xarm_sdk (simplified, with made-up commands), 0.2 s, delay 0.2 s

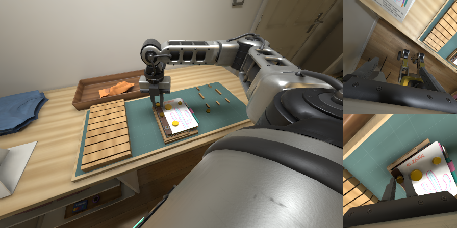R 416 -252 82, 0 0 -100, -68 -73 0, 23. L 299 248 364, 0 0 -100, 0 -100 0, 110. Base. Head -41 48. Camera 100 -52 420, 51 -45 -74, -66 -75 0
right.set_servo_cartesian([415.9, -252.4, 82.3, -179.9, 0.0, -43.1])
right.set_gripper_position(176)
left.set_servo_cartesian([298.5, 248.1, 364.0, 179.9, 0.0, -0.1])
left.set_gripper_position(850)
base.move(0.0, 0.0, 0.0)
head.move(-41.4, 47.5)

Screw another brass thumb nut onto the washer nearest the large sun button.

right.set_servo_cartesian([415.5, -252.5, 82.1, -180.0, 0.0, 12.9])
left.set_servo_cartesian([298.3, 248.2, 363.6, 179.9, 0.0, -0.1])
